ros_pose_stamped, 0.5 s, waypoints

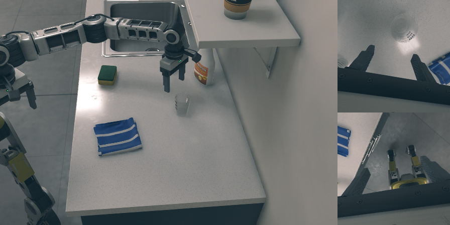R 339 41 1182, 0 0 -100, 0 -100 0, 110. L 466 598 1026, 6 1 -100, 3 -100 0, 80. Camera 1107 -290 1915, -43 58 -69, 78 63 4
right_pose: {position: {x: 0.3392, y: 0.0408, z: 1.1820}, orientation: {x: -1.000, y: 0.000, z: 0.000, w: 0.000}}
right_gripper: {position: 0.1100}
left_pose: {position: {x: 0.4661, y: 0.5976, z: 1.0257}, orientation: {x: -0.999, y: -0.016, z: -0.031, w: 0.002}}
left_gripper: {position: 0.0799}

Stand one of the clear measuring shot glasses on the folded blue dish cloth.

right_pose: {position: {x: 0.3391, y: 0.0407, z: 1.1820}, orientation: {x: -1.000, y: 0.000, z: 0.000, w: 0.000}}
left_pose: {position: {x: 0.5107, y: 0.5866, z: 0.9973}, orientation: {x: -0.989, y: -0.123, z: -0.085, w: 0.011}}
